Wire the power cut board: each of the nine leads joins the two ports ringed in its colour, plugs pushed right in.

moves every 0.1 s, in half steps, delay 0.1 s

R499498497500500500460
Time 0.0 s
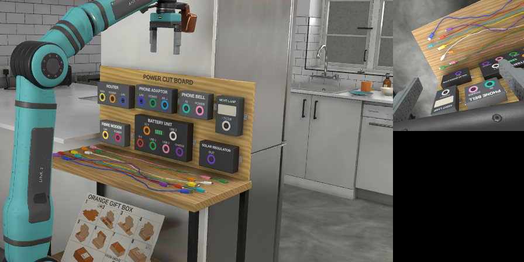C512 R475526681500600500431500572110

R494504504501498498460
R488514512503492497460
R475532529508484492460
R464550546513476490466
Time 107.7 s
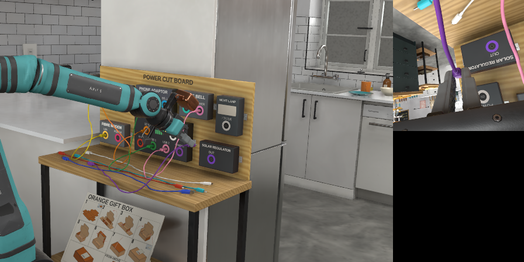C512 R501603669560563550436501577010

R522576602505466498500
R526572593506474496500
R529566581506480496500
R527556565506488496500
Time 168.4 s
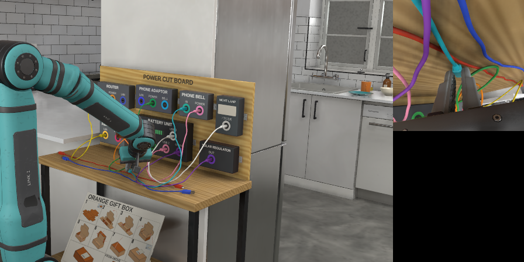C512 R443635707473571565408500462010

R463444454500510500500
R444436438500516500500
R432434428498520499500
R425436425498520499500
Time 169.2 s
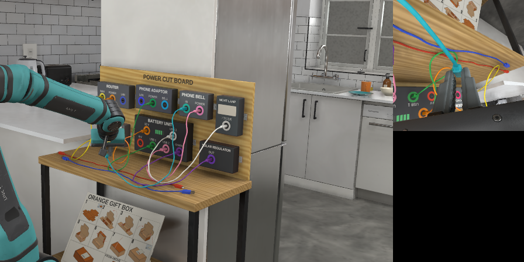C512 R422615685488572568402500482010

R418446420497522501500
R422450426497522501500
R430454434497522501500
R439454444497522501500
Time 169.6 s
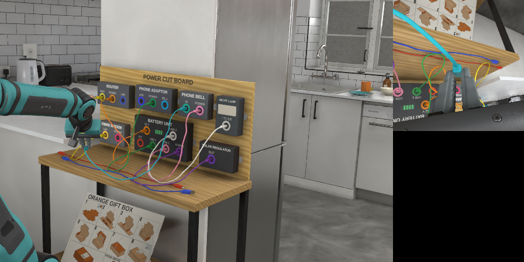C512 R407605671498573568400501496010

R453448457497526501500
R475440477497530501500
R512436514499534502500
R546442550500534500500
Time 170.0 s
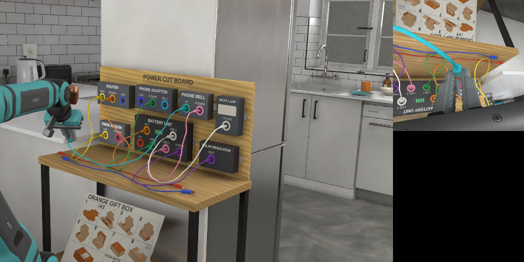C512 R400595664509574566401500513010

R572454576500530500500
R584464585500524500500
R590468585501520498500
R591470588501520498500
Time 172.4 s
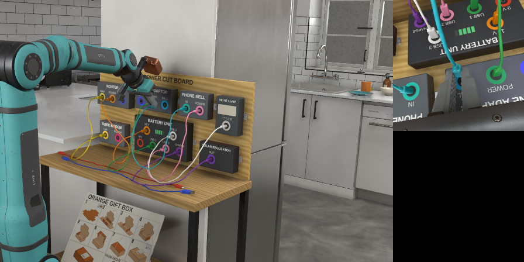C512 R463578730543571556421501561010

hold
hold
R511496509502500501500
R521496522
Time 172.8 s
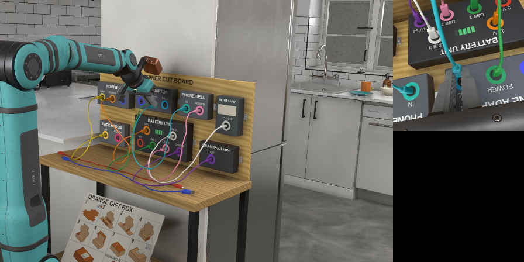C512 R463578730543571556421501561010

R528498531
R527496533
R523496527
R519496521
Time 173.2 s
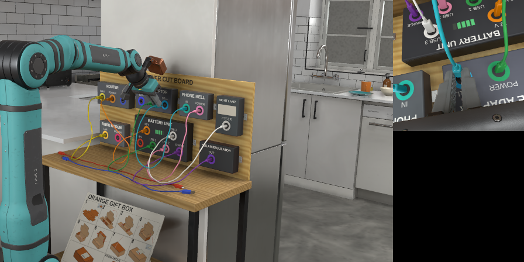C512 R468578736543571556421500561010

R515496517
R513496516
R515500517503502499500
R515502517
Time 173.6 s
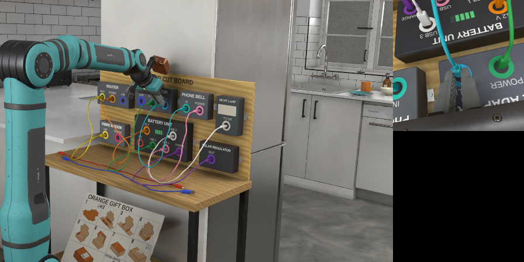C512 R470578739543571556421500561010

hold
R511502511
hold
hold
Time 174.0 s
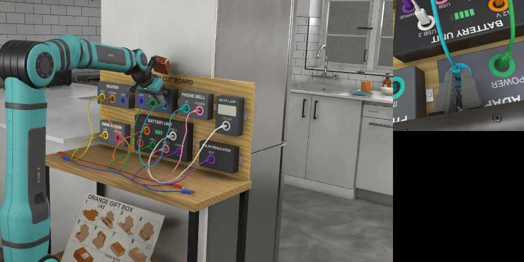C512 R471578740542572556421499561010

R505500504
R501496498501500498514
R500496496
R498496495
hold
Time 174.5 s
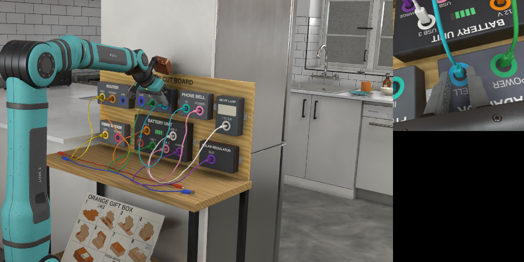C512 R471578740543571555421500561024

R496492494503500499500
R490486487
R480476474
R458462456500494500500
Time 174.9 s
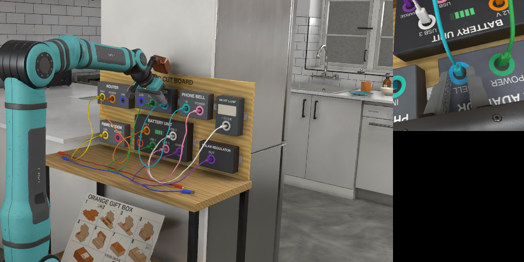C512 R470576738543571556421500561024

R434458446500486500500
R410470450500474500500
R396488463500464500500
R388506482500458500500
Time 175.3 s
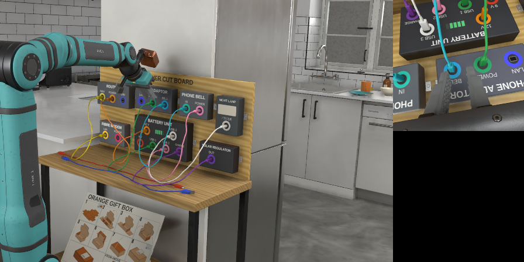C512 R455571730535570562413500550024

R385516495500456500500
R386524504502454501500
R387526511502454501500
R386530518502454501500
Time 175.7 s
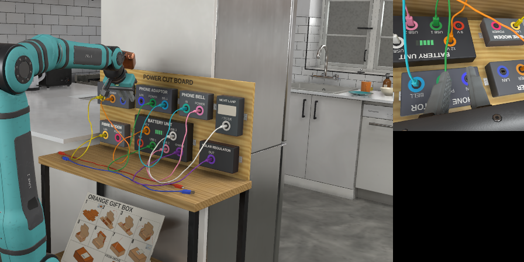C512 R437574730520570569404501527024

R387532522502454501500
R385536526502454501500
R387536527502454501500
R386540528501454503500
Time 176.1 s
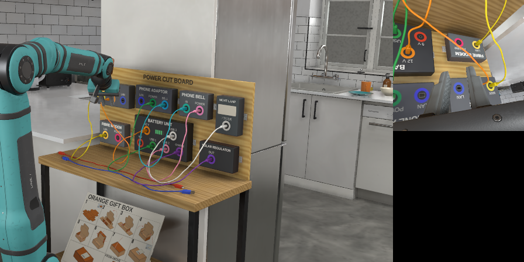C512 R416580734500569572400501499024

R387540531503452503500
R387544533503452503500
R387544533504454502500
R386548530502454501500
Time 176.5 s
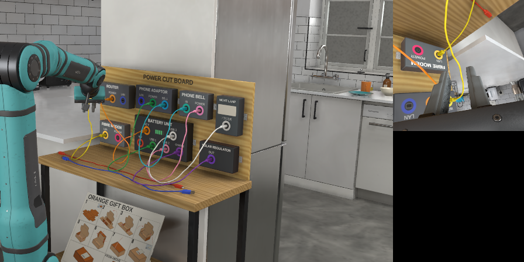C512 R393589741476568569406501467024

R388550529501454503500
R389556527503454503500
R391564522503456503500
R406578508505462504500
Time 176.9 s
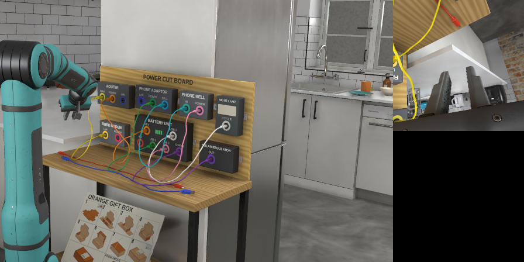C512 R373599746457567561419501442024

R425590497505468504500
R463598500504478506500
R495596511
R526578532501494503500
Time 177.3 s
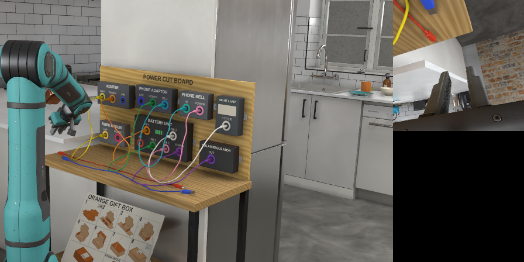C512 R364617747447564555429501430024

R539554547
R540534549
R531522539
R519510521
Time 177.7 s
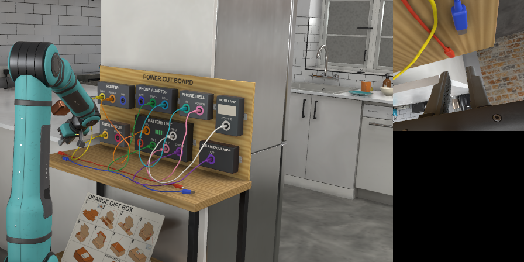C512 R370625756446564554430500429024

hold
hold
hold
hold
R488504508503494503500
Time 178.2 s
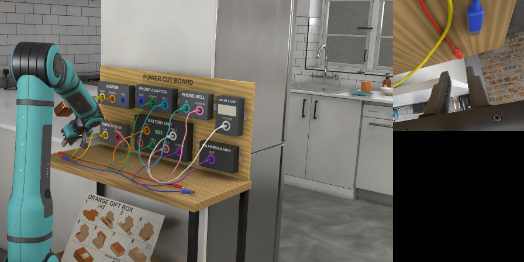C512 R372626757446564554430501429024

R477510519506488507500
R467530527507482509500
R464542528509480510500
R474548520505486509500
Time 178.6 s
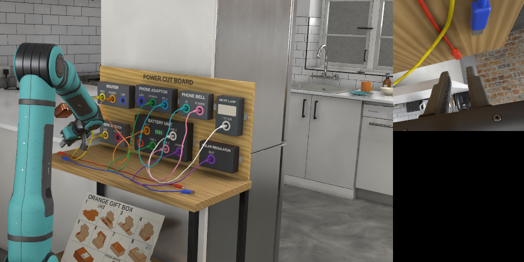C512 R367630761439560552435500424024

R485540509
R496524500
hold
hold
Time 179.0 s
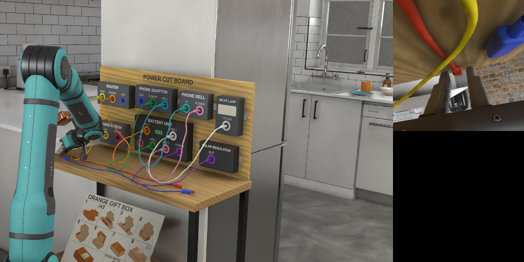C512 R365637763435557550439500421024

hold
R501498498500500500477
hold
hold
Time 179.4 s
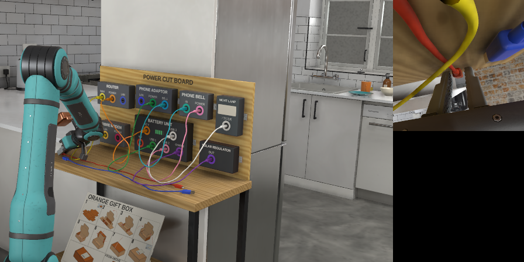C512 R365637763435557550439500421011

hold
R500488496
R501474492
R500450480501502498500
R490428466499504497500
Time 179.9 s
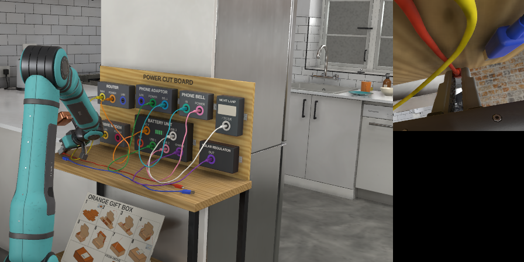C512 R365635763435557550439499421010

R471414449498508495500
R452416439496514494500
R429428447498518495500
R411440469497520497500
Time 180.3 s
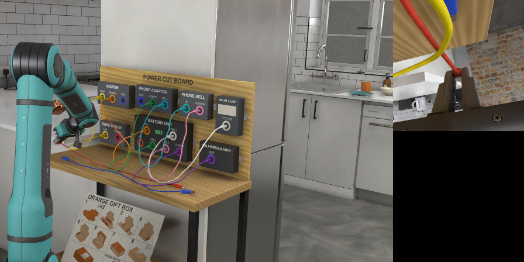C512 R359620754440560553434500425010

R397454498498522499500
R388466518500522500500
R386472530502522501500
R387472533502522501500
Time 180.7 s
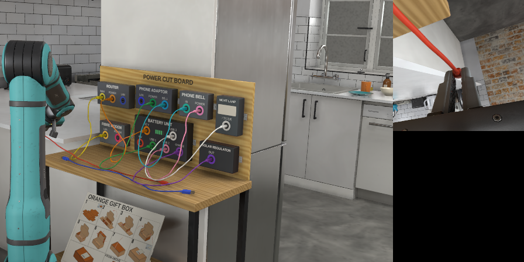C512 R340613754449562560424500435010

R388474536500522500500
R388474534502522501500
R394474532502522501500
R402476528501520503500
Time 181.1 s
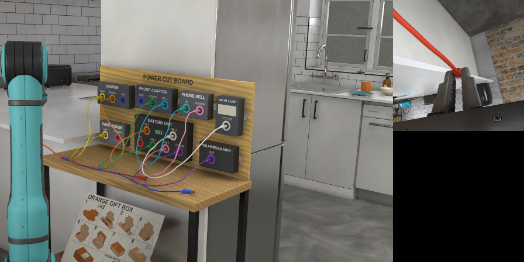C512 R319609761458562566416501446010

R415476523499520502500
R429478520500520500500
R445478512502522501500
R464480504502526501500
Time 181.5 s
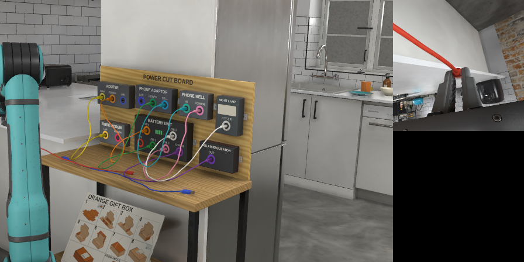C512 R305606765466562570410500456010

R493480491502530501500
R529480477500534500500
R564480462500534500500
R592486452500534500500
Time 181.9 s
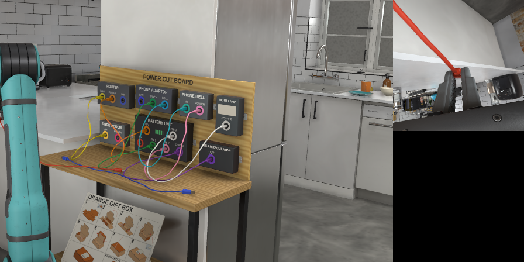C512 R304602764481562576403500476010

R609490446500532500500
R614492444500530500500
R614494444500530500500
R614494444501530498500
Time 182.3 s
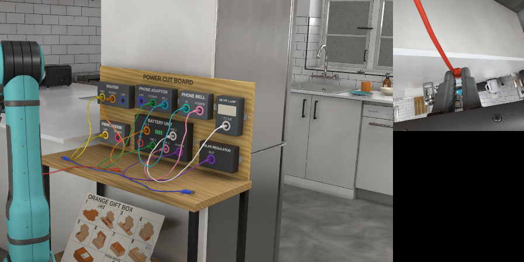C512 R323600755495561579400499495010

R614494444499530497500
R614492444498530499500
R614494444498530499500
R616494444500530500500
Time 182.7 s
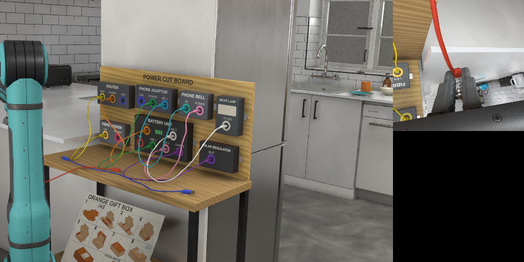C512 R344600745510561578401499514010

R618496452501530498500
R621500464498530499500
R622506484498532499500
R622514503498532499500
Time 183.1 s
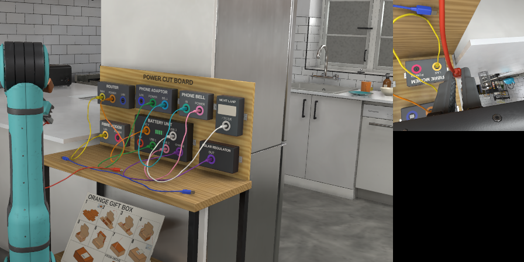C512 R366599737524561575405499531010

R617520525499532497500
R608526547501530498500
R599532565500528500500
R589536578502526501500
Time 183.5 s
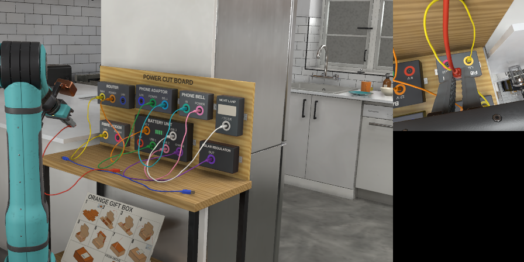C512 R387604742539561569413499549010

R582540584505522504500
R575548585510516508500
R568556582516512513500
R559560577523506518500
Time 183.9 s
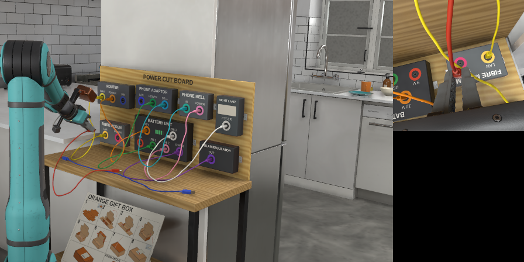C512 R402612758545561566420494560010

R547556563525504519500
R535544545519500517500
R521528528512500512500
hold
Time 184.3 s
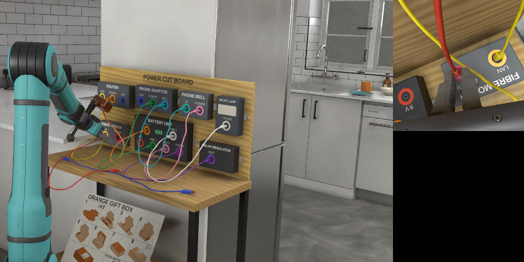C512 R410622769540556572423478560010

R501502503
hold
hold
hold
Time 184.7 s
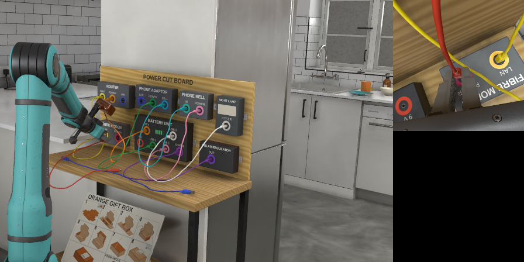C512 R411623770539556573423476560010

hold
hold
hold
hold
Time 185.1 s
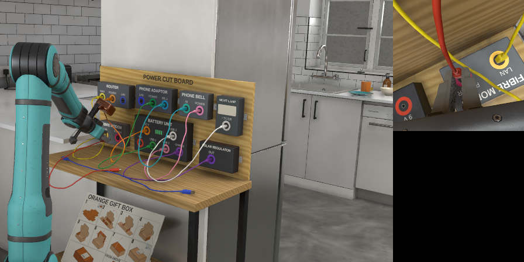C512 R411623770539556573423476560010

hold
hold
hold
hold
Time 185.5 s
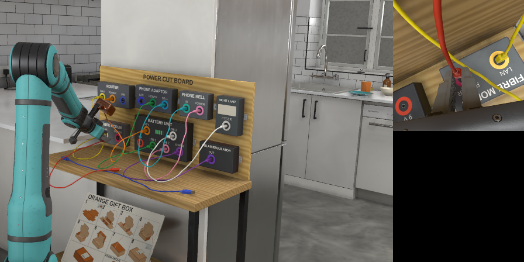C512 R411623770539556573423476560010

hold
hold
R511496511
R521496522
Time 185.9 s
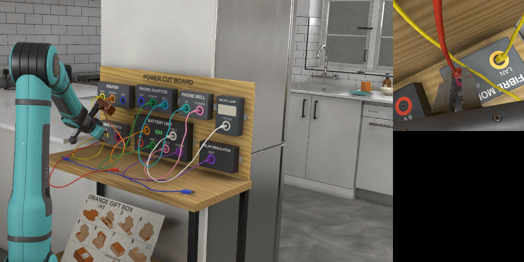C512 R411623771539556573423476560010

R531496535501500498500
R530496536
R526496532
R520496524
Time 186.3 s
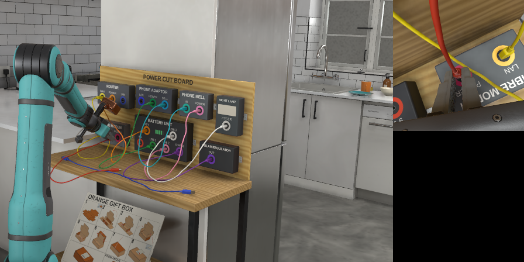C512 R416623777540555573423476560010

R515496517
R514496514
R515500517
R516502520
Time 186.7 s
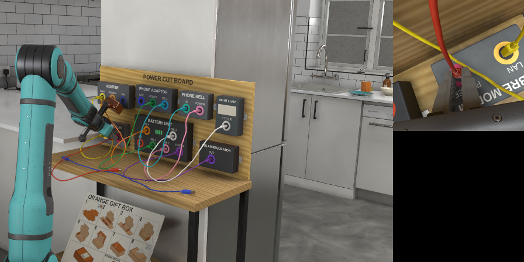C512 R418623780539556573423476559010

hold
hold
R506500507503500499500
R501498498503500499514
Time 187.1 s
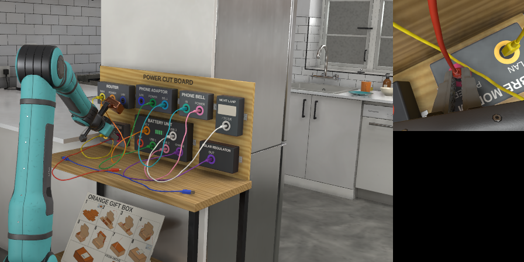C512 R418623780539556573423476560010

R501496498
R500496496
hold
R497492492
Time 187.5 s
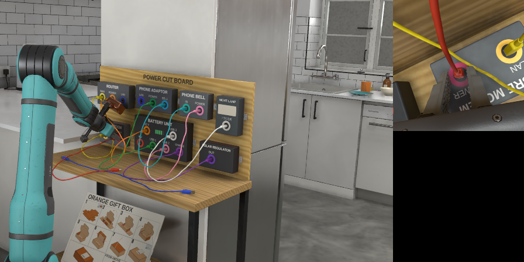C512 R419623780540555573423476560024

R493488486
R486478472
R472462452
R458448435497500501500
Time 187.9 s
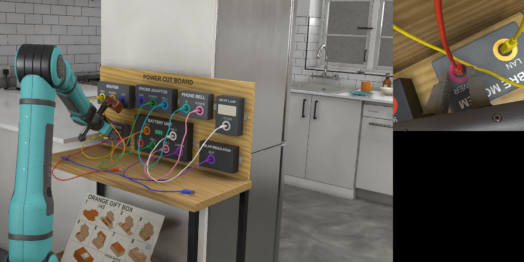C512 R416620776540555573423476560024

R442446422496502500500
R431450415493502501500
R427456411490506502500
R431458406488510502500
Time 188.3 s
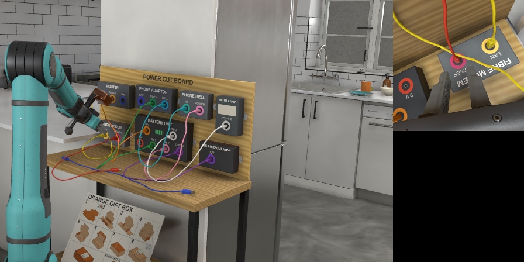C512 R406612763540557572424477561024

R442460400488516502500
R452462396488522504483
R472464395488532504500
R490470398488538504500
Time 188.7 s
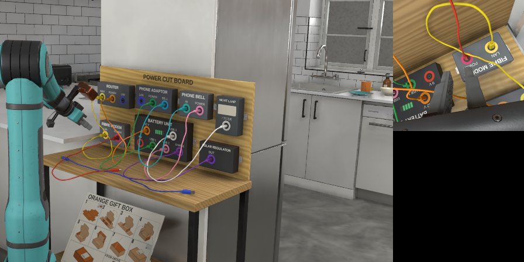C512 R395604743548563561434481572005

R512478410488542502500
R528482418490542502500
R540490430490544502500
R546494437492544503500
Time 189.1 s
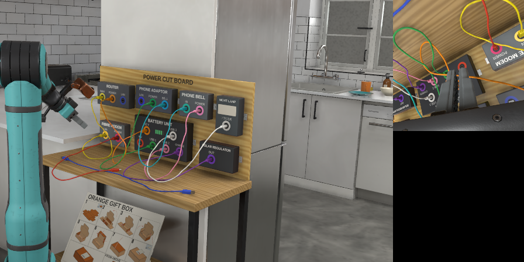C512 R399601728560567542455485588005

R552496444493544501500
R557498446493544501500
R560502449493544501500
R558506448495544502500
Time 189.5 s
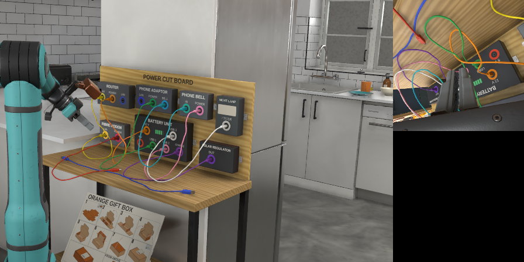C512 R408601718568570522480488597005

R556510450495544502500
R554512449495544502500
R552520448493544501500
R546526446493544501500
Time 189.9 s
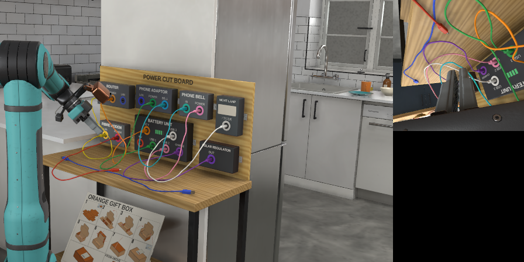C512 R418603709570572501508492599005

R539538443493544501500
R531550441493544501500
R515572443491540501500
R501586451489534500500
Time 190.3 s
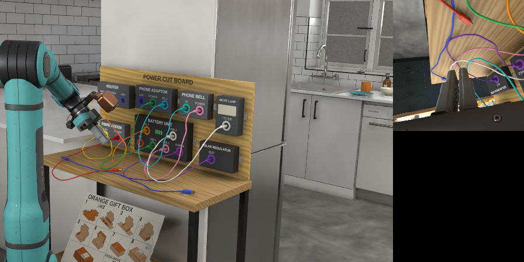C512 R424613698566572479534496594005

R504588480492524499500
R518572510494514500500
R526550530
R524530530
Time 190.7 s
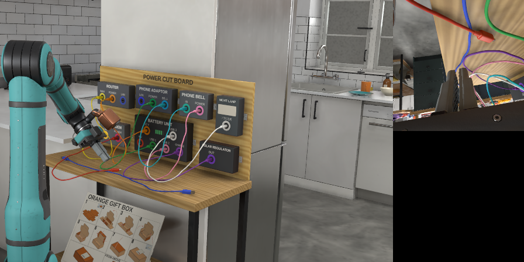C512 R426627698563571468544500590005

R516512518
hold
hold
hold
